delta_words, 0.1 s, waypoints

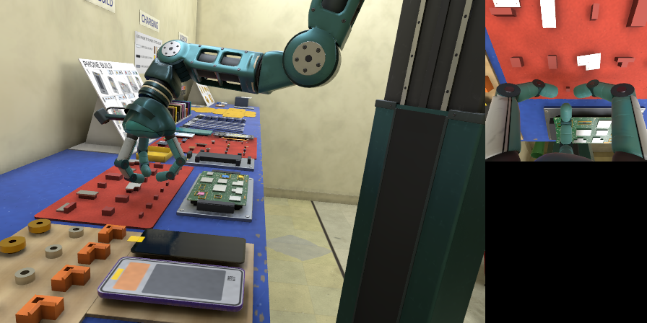R -167 218 626, 1 100 0, 54 0 84, 28, tips 0 -23 137, 19 11 137, -19 11 136. Base. Camera 262, 2 25 97, 100 -9 0

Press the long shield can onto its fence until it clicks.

R left 56 near 6 tipleft 1t500501501i499500500m501500500 B500500500
